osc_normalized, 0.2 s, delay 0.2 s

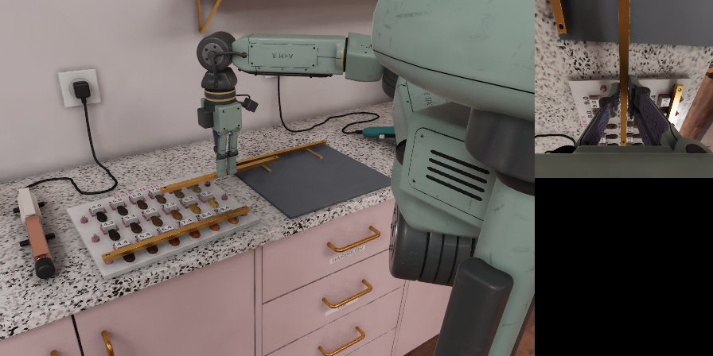R 752 -4 73, -1 0 -100, -100 2 1, 12. Base. Camera 0 416 476, 73 -52 -45, -58 -82 1

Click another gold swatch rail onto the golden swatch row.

[-0.057, 0.267, 0.000, 0.000, 0.000, 0.000, 0.99, 0.000, 0.000, 0.000]
